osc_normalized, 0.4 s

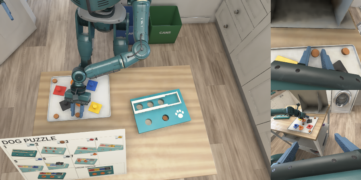R 288 -392 243, 68 53 -51, 62 -79 0, 110. L 618 -14 23, 68 -7 -73, -9 -100 1, 30. Base. Camera 833 237 876, -41 3 -91, -8 99 7

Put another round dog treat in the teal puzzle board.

[0.000, 0.000, 0.000, 0.000, 0.000, 0.000, -1.00, -0.002, 0.023, 0.130, 0.000, 0.000, 0.000, 1.00, 0.000, 0.000, 0.000]
